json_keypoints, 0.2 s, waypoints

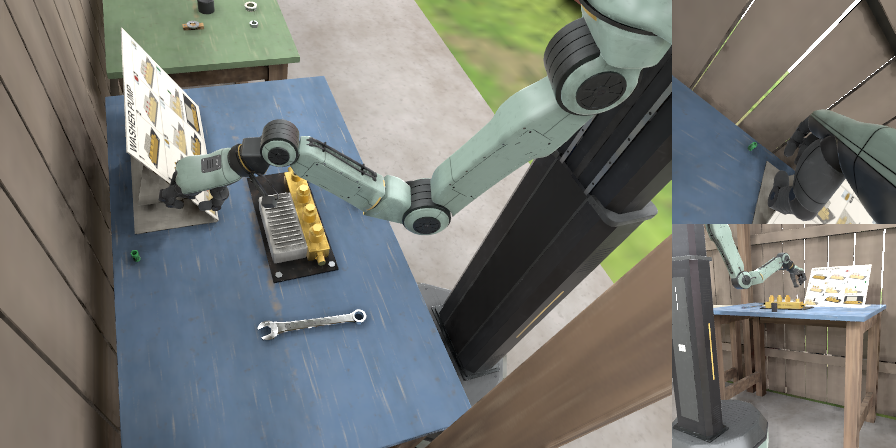R 707 -196 986, 28 -18 -94, 95 -8 30, 15, tips 22 32 128, 23 80 130, 8 52 90, -13 48 80. Base. Camera 685 479 1817, -26 -54 -80, -95 29 11
{"arm": {"points": [673.5, -174.7, 1099.4, 690.8, -194.8, 981.1, 723.9, -197.4, 991.5], "thumb": [22.2, 32.3, 128.4], "index": [23.5, 80.1, 130.4], "middle": [8.1, 52.3, 89.5], "ring": [-13.5, 48.1, 79.6]}, "base": [0.0, 0.0, 0.000]}

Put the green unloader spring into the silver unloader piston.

{"arm": {"points": [702.0, -163.8, 1088.6, 715.6, -189.8, 970.9, 749.4, -187.4, 979.4], "thumb": [22.3, 31.5, 129.2], "middle": [8.1, 52.5, 89.1], "ring": [-13.5, 48.1, 79.7]}, "base": [0.0, 0.0, 0.001]}
